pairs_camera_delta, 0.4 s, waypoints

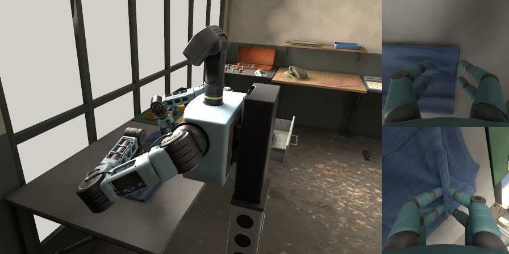R -106 42 1659, 32 75 58, 77 -57 30, 0, tips 19 -10 128, 19 6 127, -19 8 128, -19 -8 128. L -213 234 1206, -1 89 45, -33 42 -85, 49, tips 19 33 131, 19 -33 131, -19 -33 131, -19 33 131. Base. Camera 1512, 3 -91 -40

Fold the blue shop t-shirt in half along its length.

R: position x=+4 y=-3 z=+2 rotation rx=+6.9 ry=+4.1 rz=-8.8 grip=+1 thumb thumb_x=+0 thumb_y=+22 thumb_z=-13 index index_x=+0 index_y=-31 index_z=-23 middle middle_x=+0 middle_y=-33 middle_z=-25 ring ring_x=+0 ring_y=+32 ring_z=-24 | L: position x=+0 y=+0 z=+0 grip=+1 thumb thumb_x=+0 thumb_y=+0 thumb_z=+1 index index_x=+0 index_y=+0 index_z=+0 middle middle_x=+0 middle_y=+0 middle_z=+0 ring ring_x=+0 ring_y=+1 ring_z=+0 | base forward=+0 left=+0 turn_left=+0.0
